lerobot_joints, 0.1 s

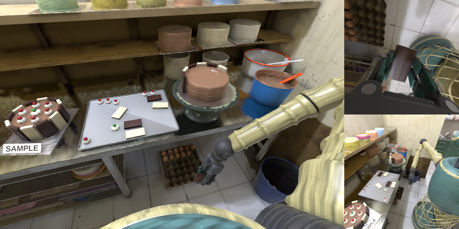R joints 123 63 11 138 68 33 -13, 395 -293 622, -3 26 -96, -99 11 6, 46. Torso joints 531. Base. Camera 129 -28 1384, 69 -23 -69, -32 -95 0
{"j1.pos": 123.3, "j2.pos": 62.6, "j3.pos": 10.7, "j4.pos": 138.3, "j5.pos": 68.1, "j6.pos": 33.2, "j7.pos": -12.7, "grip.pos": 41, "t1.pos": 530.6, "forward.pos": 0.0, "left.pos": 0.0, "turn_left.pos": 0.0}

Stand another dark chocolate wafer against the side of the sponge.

{"j1.pos": 122.5, "j2.pos": 62.5, "j3.pos": 11.0, "j4.pos": 138.0, "j5.pos": 67.7, "j6.pos": 33.1, "j7.pos": -12.4, "grip.pos": 36, "t1.pos": 558.0, "forward.pos": 0.1, "left.pos": 0.0, "turn_left.pos": 0.0}
